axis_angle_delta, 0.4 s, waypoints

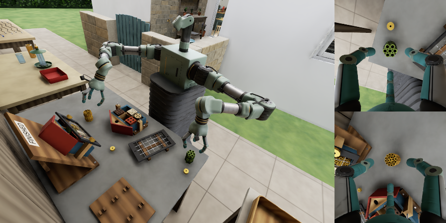R 613 -167 141, 50 4 -86, -81 -33 -49, 83, tips 0 -49 147, 43 25 147, -42 25 147. L 320 451 128, 12 10 -99, 88 -47 6, 76, tips 0 45 147, 40 -23 147, -40 -23 147. Base. Camera 797 693 738, -56 -54 -63, -76 64 11

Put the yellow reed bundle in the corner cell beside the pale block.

right position: 2.0 0.0 -2.4; rotation: -0.08 1.00 0.00 14.6; gripper: 7.3; thumb: 0.0 0.5 0.0; index: -0.4 -0.3 0.0; middle: 0.4 -0.3 0.0
left position: 0.0 0.0 0.0; gripper: 7.6; thumb: 0.0 -0.1 0.0; index: 0.0 0.0 0.0; middle: 0.0 0.0 0.0
base: 0.0 0.0 0.0
